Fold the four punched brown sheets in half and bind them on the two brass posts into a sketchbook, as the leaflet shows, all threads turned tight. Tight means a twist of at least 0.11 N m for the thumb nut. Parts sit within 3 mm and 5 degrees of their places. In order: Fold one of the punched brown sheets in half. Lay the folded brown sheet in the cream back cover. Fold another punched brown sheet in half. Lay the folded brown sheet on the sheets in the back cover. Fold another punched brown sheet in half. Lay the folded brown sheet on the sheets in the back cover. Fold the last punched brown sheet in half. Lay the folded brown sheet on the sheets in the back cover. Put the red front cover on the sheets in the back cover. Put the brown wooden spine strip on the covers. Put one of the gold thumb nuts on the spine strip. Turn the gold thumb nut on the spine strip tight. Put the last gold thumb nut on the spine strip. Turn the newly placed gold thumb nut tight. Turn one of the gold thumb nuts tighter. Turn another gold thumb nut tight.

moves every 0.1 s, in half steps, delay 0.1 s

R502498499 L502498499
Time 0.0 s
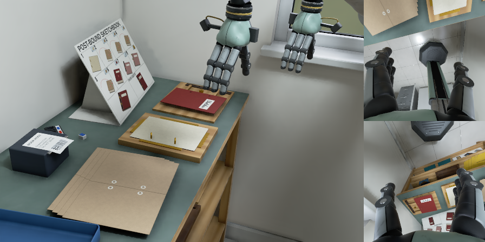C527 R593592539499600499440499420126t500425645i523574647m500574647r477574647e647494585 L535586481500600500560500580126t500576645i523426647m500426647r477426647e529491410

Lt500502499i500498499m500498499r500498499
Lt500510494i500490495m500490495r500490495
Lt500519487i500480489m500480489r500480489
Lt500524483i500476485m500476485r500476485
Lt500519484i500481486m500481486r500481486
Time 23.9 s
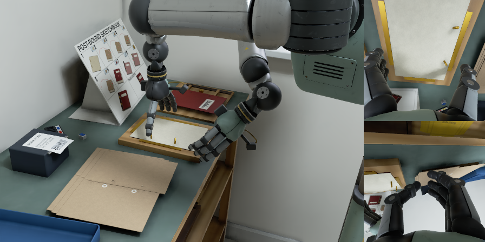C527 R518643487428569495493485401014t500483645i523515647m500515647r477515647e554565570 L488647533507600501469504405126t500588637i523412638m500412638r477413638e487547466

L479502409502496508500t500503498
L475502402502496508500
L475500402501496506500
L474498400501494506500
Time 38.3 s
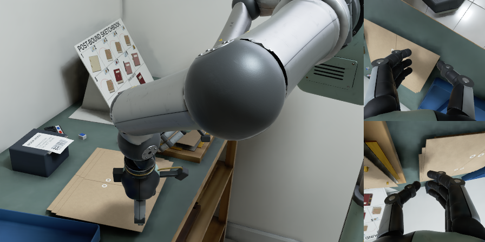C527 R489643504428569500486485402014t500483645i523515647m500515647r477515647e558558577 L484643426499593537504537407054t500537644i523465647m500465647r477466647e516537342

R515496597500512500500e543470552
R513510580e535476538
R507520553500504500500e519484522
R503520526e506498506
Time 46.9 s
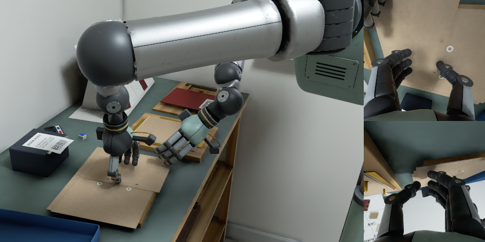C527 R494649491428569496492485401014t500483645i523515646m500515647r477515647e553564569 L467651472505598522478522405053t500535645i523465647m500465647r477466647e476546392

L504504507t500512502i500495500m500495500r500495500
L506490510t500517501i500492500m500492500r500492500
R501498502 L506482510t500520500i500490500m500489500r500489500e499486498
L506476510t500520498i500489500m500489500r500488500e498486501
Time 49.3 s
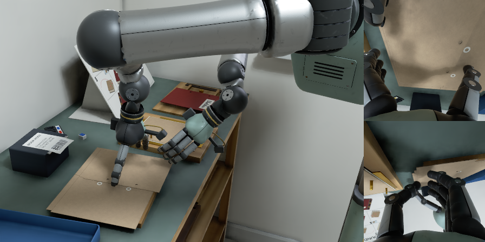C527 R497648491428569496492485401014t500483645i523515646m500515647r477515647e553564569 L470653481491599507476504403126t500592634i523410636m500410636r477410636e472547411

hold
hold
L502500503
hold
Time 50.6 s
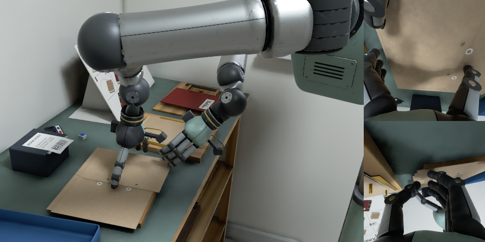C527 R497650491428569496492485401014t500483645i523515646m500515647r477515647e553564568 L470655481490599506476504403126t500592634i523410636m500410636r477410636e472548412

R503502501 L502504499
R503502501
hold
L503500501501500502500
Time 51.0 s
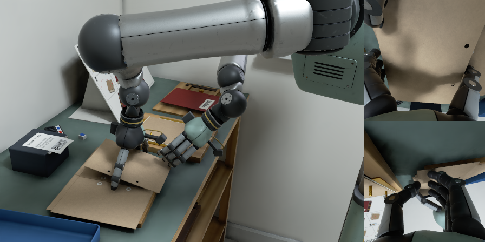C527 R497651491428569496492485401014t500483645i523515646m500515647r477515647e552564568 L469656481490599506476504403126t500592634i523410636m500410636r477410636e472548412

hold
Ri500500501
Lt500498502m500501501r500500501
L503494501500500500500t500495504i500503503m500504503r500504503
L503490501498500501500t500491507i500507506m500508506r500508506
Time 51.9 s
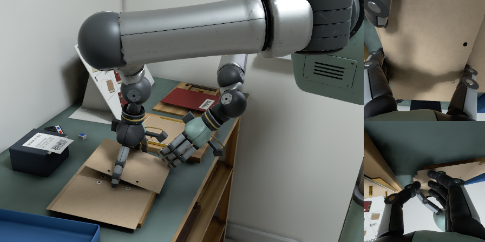C527 R497651491428569495492485401014t500483645i523515647m500515647r477515647e552564568 L470654481489599505476502403126t500588637i523418642m500417642r477417642e472547413

hold
Ri500500499 Li500501501m500501501r500502501
Li500503502r500504502
Lt500497502
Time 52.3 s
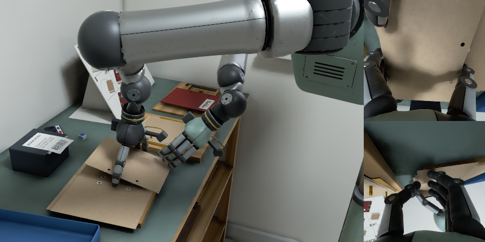C527 R497651491428569496492485401014t500483645i523515646m500515647r477515647e552564568 L470654480489599504476502403126t500583640i523415640m500414640r477414639e472547412

R503498501 Li500504502
R507498501 L503496501
R530492497 L503490501r500502501
R555488492e502496503 L502482503499500498500
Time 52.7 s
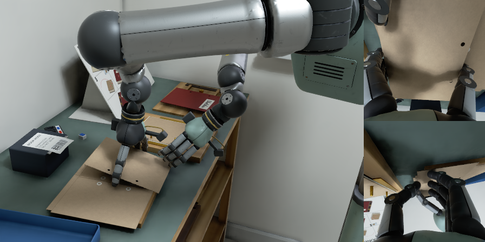C527 R499651491428569496492485401014t500483645i523515646m500515647r477515647e553564569 L469653481489599505476502403126t500584640i523416641m500415640r477415640e472547412

R572486494e497488502 L506468515497504490500
R576482496 L510458531495510482500
R556472498 L519468554495510482500e498482565
R533464498 L525480578495508487500
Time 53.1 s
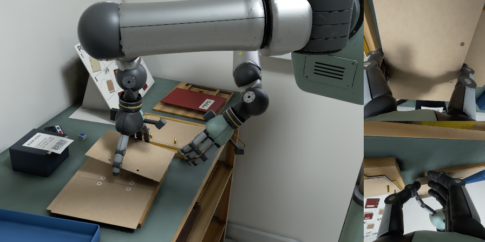C527 R513646489428569495492485401014t500483645i523515646m500515647r477515647e553562570 L472646487499600502471502404126t500584640i523416641m500415640r477415640e472543420

R514476501 L531492588495504491500t500497501i500504502
R505492502 L533496592496502493500
L533498592499502494500
L531498588500504496500
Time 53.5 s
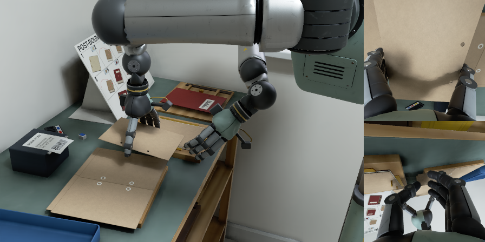C527 R515643490428569496492485401014t500483645i523515646m500515647r477515647e556565572 L477645505505600499469501405126t500584640i523417641m500415640r477415640e473544435

L534500589500504496500e533494601
L533500592e541486601
L530500591499502498500e550494598
L532502590498502497500
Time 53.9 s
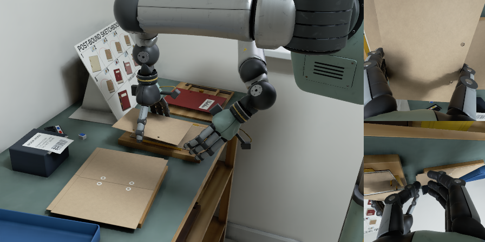C527 R515643489428569496492485401014t500483645i523515646m500515647r477515647e556565572 L485646527509600498467501406126t500584640i523417641m500415640r477415640e483543461

L532502590500502496500
L530504586501502497500
L525506573
L522508556
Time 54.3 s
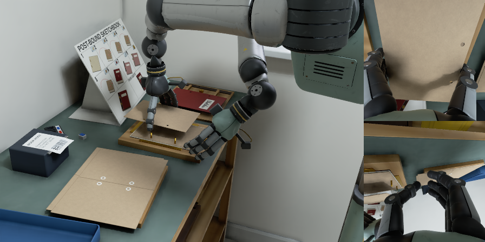C527 R515643490428569496492485401014t500483645i523515646m500515647r477515647e556564572 L491647546512599497465501406126t500584640i523417641m500415640r477415640e500547481

L511504528
L504500507t500497502i500504502m500502501r500502501
hold
hold
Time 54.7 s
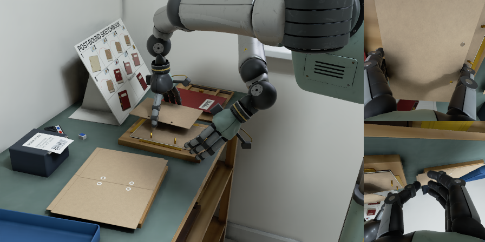C527 R515643490428569496492485401014t500483645i523515646m500515647r477515647e556564572 L493648550511599497465501406126t500584640i523417641m500416641r477416640e506548486

hold
hold
L503496494
R503498496 L502496492
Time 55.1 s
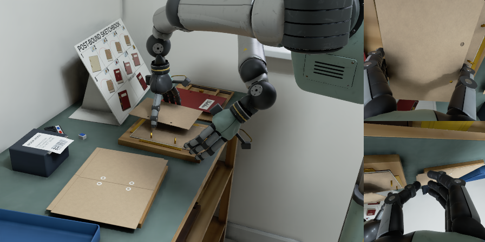C527 R515643490428569496492485401014t500483645i523515646m500515647r477515647e556564572 L492648550511599497466501406126t500584640i523417641m500416641r477416640e505548486

hold
hold
hold
L507504476499500498500
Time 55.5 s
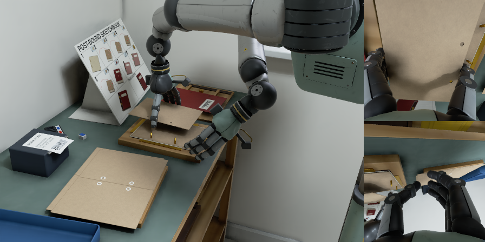C527 R515643489428569496492485401014t500483645i523515646m500515647r477515647e556565572 L492648550511599497466501406126t500584640i523417641m500416641r477416640e504548485

L513508454500500496500
L513508445500500496500
L512508448500500496500
L512508459500500496500
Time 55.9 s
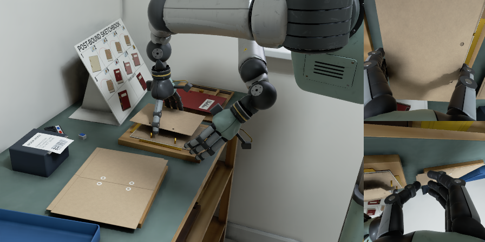C527 R515643489428569496492485401014t500483645i523515646m500515647r477515647e556565572 L495650540514599497466502406126t500584640i523417641m500416641r477416640e494549475

L510506469
L508504477
L505504484
L502506492
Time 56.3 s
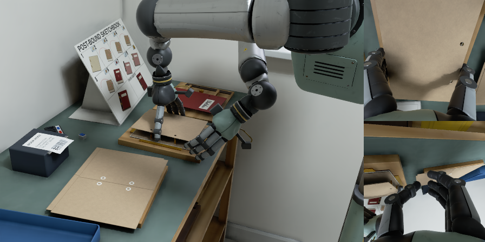C527 R515643489428569496492485401014t500483645i523515646m500515647r477515647e556565572 L496651535515599497466502406126t500584640i523417641m500416641r477416640e490550470

L503506496
L503506496
L501506497
L502506499
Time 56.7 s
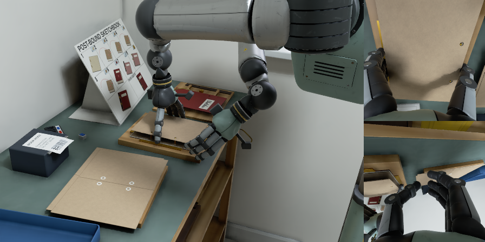C527 R515643489428569496492485401014t500483645i523515646m500515647r477515647e556565572 L496653534515599497466502406126t500584640i523417641m500416641r477416640e490551470

L502506499
hold
hold
Li500503501
R499500498 L502498499t500499500i500501500m500501500r500501500
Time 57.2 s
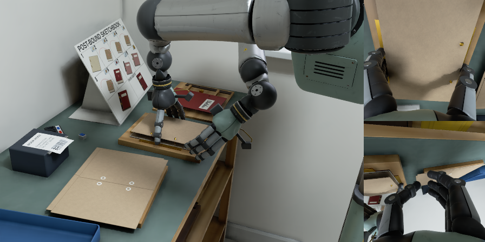C527 R515643489428569496492485401014t500483645i523515646m500515647r477515647e556565572 L496654535515599497466502406126t500584640i523418641m500416641r477416640e490551470

Lt500501500i500499500m500499500r500499500
Lt500501499i500499499m500499499r500499499
Lt500501499i500499499m500498499r500498499
Lt500501499i500499499m500498499r500498499
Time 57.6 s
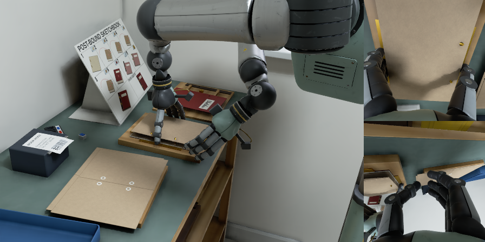C527 R515643489428569496492485401014t500483645i523515646m500515647r477515647e556565572 L496654535515599497466502406126t500585639i523416641m500415640r477415640e490551470

Lt500504498i500497498m500496498r500496498
Lt500504497i500496497m500497497r500497497
Lt500504497r500498498
hold
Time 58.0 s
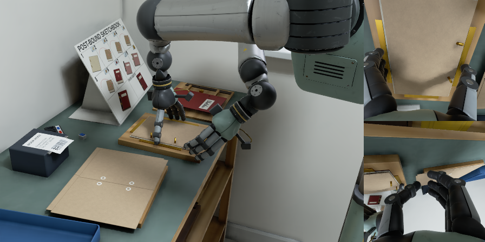C527 R515643489428569496492485401014t500483645i523515646m500515647r477515647e556565572 L496654535515599497466502406126t500588637i523413638m500412638r477412637e490551470

L503494494502500503500t500495504i500503502m500505504r500504503
L505488488504500511500t500490506i500507505m500509506r500508505
L506482483507500517500t500488508i500510507m500511507r500511507
L507480480510500517500t500487506i500510506m500511506r500510506e475480472
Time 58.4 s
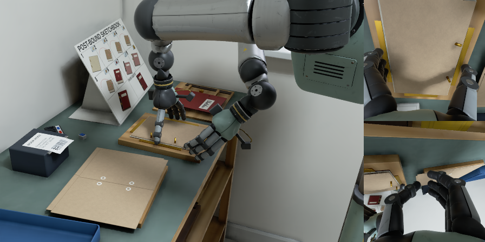C527 R515643489428569496492485401014t500483645i523515646m500515647r477515647e556565572 L497652533509600499465502406126t500584640i523417641m500418641r477416640e487549466

L503466477513498511500t500489504i500510505m500510504r500509505
R502498499 L496442472519498501500t500491502i500511503m500510502r500509503
L490442449519496496500t500496501i500509502m500509501r500509502
L483466413516492496500i500509500m500509500r500510501
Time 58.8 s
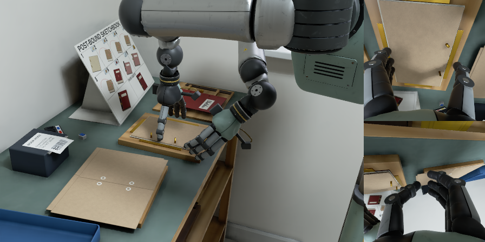C527 R515643489428569495492485401014t500483645i523515646m500515647r477515647e556565572 L496643528503599510467511406123t500571645i523430646m500431646r477428646e478544450

L479488388511490496500t500498500i500510500m500510500r500510500
L478496379508488498500t500495500i500510500m500510500r500510500e472500360
L483500383508488498500t500491500i500510500m500511500r500510500e487498370
L484502381508488498500t500490499i500511500m500511500r500510500e498498361
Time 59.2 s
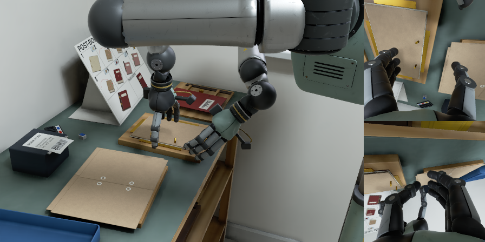C527 R515643489428569496492485401014t500483645i523515646m500515647r477515647e556565572 L491640504504598519475520405107t500568645i523442647m500443646r477441647e472543420

L483502383508488498500t500490499i500511500m500511500r500511500e511502361
L483500383506486499500t500491499i500512500m500511500r500511500e523500361
R487500501 L485500387506488499500t500491500i500512500m500511500r500512500e534494369
R461502504 L486502389508488498500t500490500i500512500m500510500r500512500
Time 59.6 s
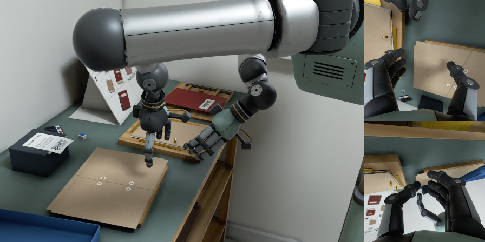C527 R515643489428569496492485401014t500483645i523515646m500515647r477515647e556565572 L487641479503597526484526405083t500557645i523455647m500456646r477454647e477543389

R445502508 L486502389508488498500t500489500i500505500m500505500r500505500
R439500509 L488502388506488499500t500489500i500504500m500504500r500505500
R438502507 L488504388506488499500t500489500
R439502506e491496491 L487504386508488498500t500490500r500503500
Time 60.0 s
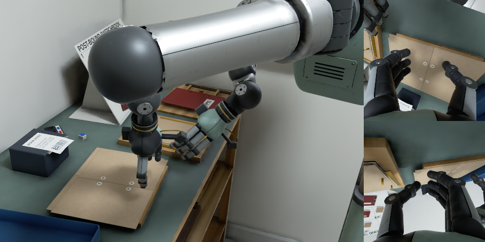C527 R502644490428569496492486401014t500483645i523515646m500515647r477515647e558568573 L484641454501595531493531405064t500545645i523463647m500464646r477463647e493542361

R438500505 L488502388508488498500t500496500i500504500m500504500r500504500
R437500506 L489502390506488499500t500499500i500501500m500501500r500501500
R456502507 L495500421504490500500t500498500
R478500506 L497498463t500495500i500502500m500501500r500502500
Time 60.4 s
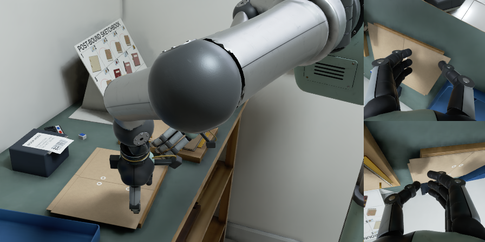C527 R488645491428569496492486401014t500483645i523515646m500515647r477515647e556568570 L480642430499593537502537407056t500540645i523466647m500466646r477466647e512538344

R497498502498500501500 Lt500489498i500505499m500505499r500505499
L502498503t500498500i500499500m500499500r500499500
Lr500498500
R503506501 L502512499
